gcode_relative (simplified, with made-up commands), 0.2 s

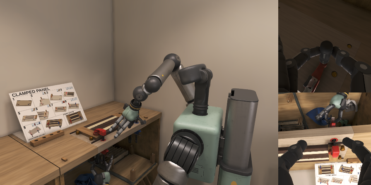R 433 25 960, 42 -7 -90, 18 98 0, 65, tips 0 -42 145, 23 102 129, 0 40 146, -23 100 131. L 625 23 698, 66 -56 50, 65 76 0, 15, tips 0 20 146, 23 -85 143, 0 -13 144, -23 -84 142. Base. Camera -67 885 1413, 42 -87 -24, -90 -44 1

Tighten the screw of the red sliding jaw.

T1 G91 G1 X0.0 Y0.0 Z0.0 A0.0 B0.0 C0.0 S65.5
T2 G91 G1 X-0.7 Y-1.9 Z0.1 A-0.1 B0.1 C11.8 S0.5
T2 M100 (ring) 0.0 3.6 2.2
